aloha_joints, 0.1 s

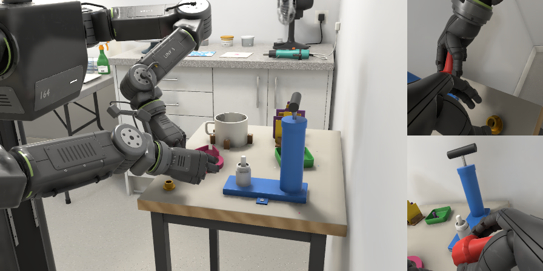R joints 56 59 -85 125 -164 29 -60, 462 -57 932, 3 81 -58, 100 -4 0, 33, tips 13 13 104, 20 58 105, 6 58 106, -8 36 47, -18 35 43. L joints 95 21 -117 131 36 -67 96, 376 -24 907, 0 0 -100, -86 51 0, 34, tips 12 -16 104, 20 -62 105, 5 -63 105, -8 -34 55, -18 -33 50. Torso joints 727. Base. Camera 656 -796 1292, -23 91 -36, 97 23 -3
[1.658, 0.370, -2.042, 2.281, 0.632, -1.167, 1.679, 0.42, 0.012, -0.016, 0.104, 0.020, -0.062, 0.105, 0.005, -0.063, 0.105, -0.008, -0.034, 0.055, -0.018, -0.033, 0.050, 0.983, 1.022, -1.480, 2.179, -2.865, 0.499, -1.043, 0.40, 0.013, 0.013, 0.104, 0.020, 0.058, 0.105, 0.006, 0.058, 0.106, -0.008, 0.036, 0.047, -0.018, 0.035, 0.043, 0.727, 0.000, 0.000, 0.000]

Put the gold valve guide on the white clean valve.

[1.623, 0.374, -2.065, 2.266, 0.583, -1.160, 1.684, 0.42, 0.012, -0.016, 0.104, 0.020, -0.062, 0.105, 0.005, -0.063, 0.105, -0.008, -0.034, 0.055, -0.018, -0.033, 0.049, 0.982, 1.022, -1.480, 2.179, -2.866, 0.499, -1.043, 0.22, 0.016, 0.036, 0.099, 0.018, 0.045, 0.102, 0.006, 0.049, 0.103, -0.008, 0.035, 0.048, -0.018, 0.035, 0.043, 0.727, 0.000, 0.000, 0.000]
